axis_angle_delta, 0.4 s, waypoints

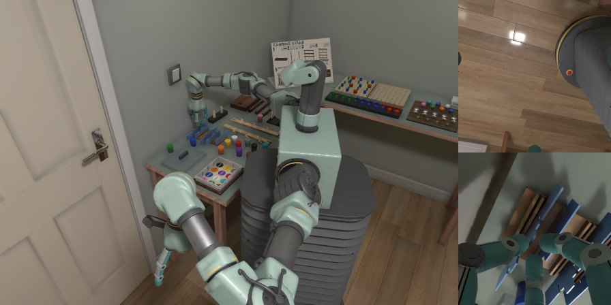R 532 -568 65, 0 0 -100, -91 42 0, 14, tips 0 -15 147, 13 7 147, -13 7 147. L 306 402 266, 0 0 -100, 35 -94 0, 142, tips 0 82 147, 71 -41 147, -71 -41 147. Base. Camera 107 863 966, 15 -79 -60, -99 -17 -2

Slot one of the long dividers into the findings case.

right position: 0.1 0.1 -1.7; rotation: -0.66 -0.73 0.20 0.1; gripper: 1.4; index: 0.0 0.0 0.0; middle: 0.0 0.0 0.0
left position: 0.0 0.0 0.0; rotation: 0.06 1.00 0.07 0.1
base: 0.0 0.0 0.0
